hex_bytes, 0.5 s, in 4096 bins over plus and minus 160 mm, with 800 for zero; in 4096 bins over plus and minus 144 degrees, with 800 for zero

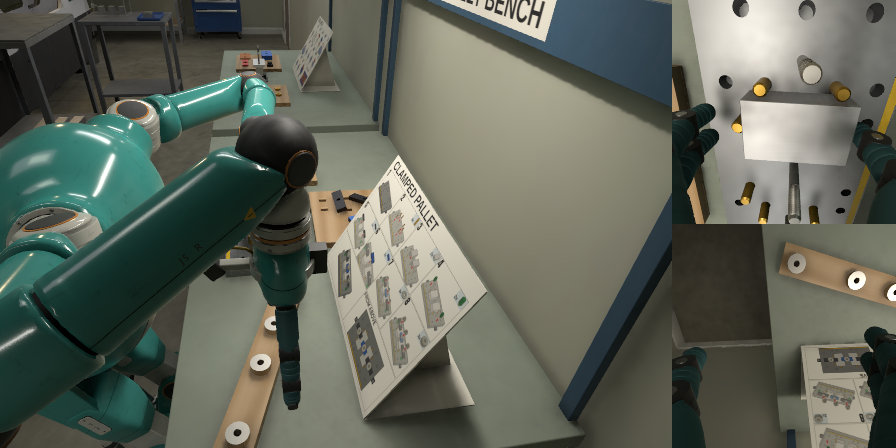R -45 403 350, 0 100 0, -17 0 99, 126, tips 0 -75 146, 12 74 147, -12 74 147. L -145 604 881, 5 100 3, -99 5 -16, 110, tips 0 64 146, 12 -64 146, -12 -64 146. Base. Camera 663, 2 56 83, 100 -3 0

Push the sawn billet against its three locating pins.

8008008008008008000008008008008008008008008008006247A15627FB7F370020E80081B7F4800800800800800800800800800
